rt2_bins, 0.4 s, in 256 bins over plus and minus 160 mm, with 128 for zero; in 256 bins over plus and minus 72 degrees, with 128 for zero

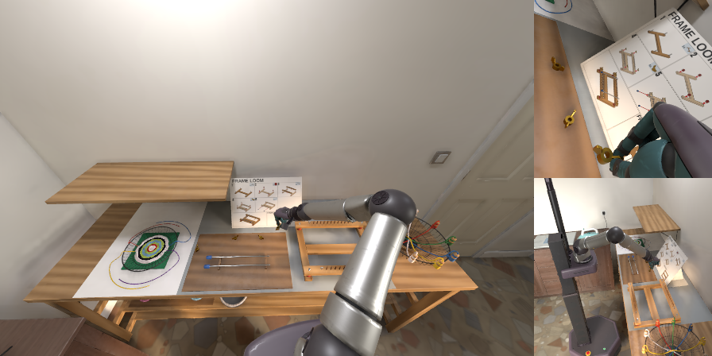R 611 -41 118, 9 4 -100, 82 57 9, 0, tips 15 37 124, 17 51 125, 6 44 65, -10 42 57, -22 41 52. Base. Camera 28 136 889, 78 -15 -60, -19 -98 0

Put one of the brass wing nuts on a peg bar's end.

0 147 55 128 127 127 118 255 128 128 128 128 128 128 128 128 128 128 128 128 128 128 128 128 128 128
